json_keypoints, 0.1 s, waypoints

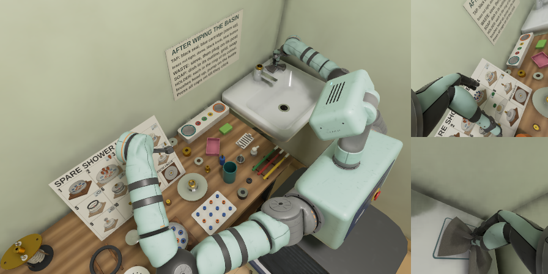R 673 -550 87, -1 0 -100, 87 -50 -1, 0, tips 13 33 104, 20 40 105, 5 42 105. L 519 382 314, 0 0 -100, -94 34 0, 81, tips 13 10 103, 18 -89 104, 3 -90 105. Base. Camera 67 517 968, 46 -39 -80, -68 -73 -4
{"right": {"points": [673.7, -550.3, 207.2, 664.4, -545.0, 87.3, 681.8, -554.9, 87.1], "thumb": [12.6, 32.6, 104.2], "index": [20.1, 40.3, 105.0], "middle": [5.2, 42.4, 105.3]}, "left": {"points": [519.1, 381.7, 434.4, 471.7, 399.1, 314.4, 566.3, 364.6, 314.3], "thumb": [12.7, 10.3, 103.3], "index": [17.8, -89.0, 104.3], "middle": [3.4, -89.5, 105.3]}, "base": [0.0, 0.0, 0.000]}

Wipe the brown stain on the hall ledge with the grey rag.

{"right": {"points": [680.4, -535.0, 204.6, 671.2, -530.3, 84.6, 688.6, -540.2, 84.6], "thumb": [22.6, 81.6, 62.4], "index": [10.9, 14.0, 86.7], "middle": [1.4, 17.7, 84.8]}, "left": {"points": [520.6, 381.8, 434.4, 472.7, 398.8, 314.5, 567.2, 364.2, 314.2]}, "base": [0.0, -0.1, 0.000]}
